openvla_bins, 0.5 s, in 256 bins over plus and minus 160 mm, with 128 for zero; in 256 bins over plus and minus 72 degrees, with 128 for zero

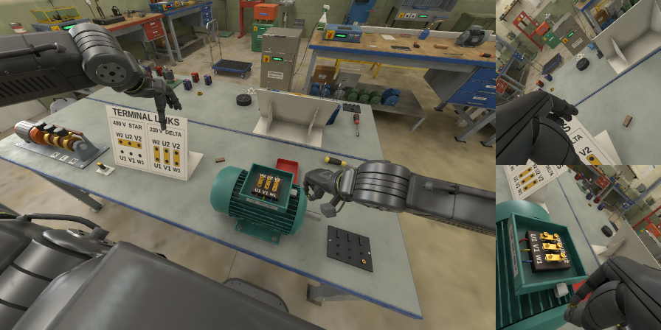R 171 83 460, 0 64 76, -35 -72 61, 0, tips 13 31 105, 13 49 106, 6 37 56, -8 35 50, -18 34 45. L -220 -141 474, 0 64 76, -12 76 -64, 81, tips 13 10 103, 18 -89 104, 3 -90 105, -11 -90 102, -24 -88 86. Base. Camera 676, 0 -64 -77

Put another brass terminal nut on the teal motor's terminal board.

64 110 161 128 125 124 0 128 128 128 128 128 128 128 128 128 128 128 128 128 128 128 127 128 128 128 128 128 255 128 128 128 128 128 128 128 128 128 128 128 128 128 128 128 128 128 128
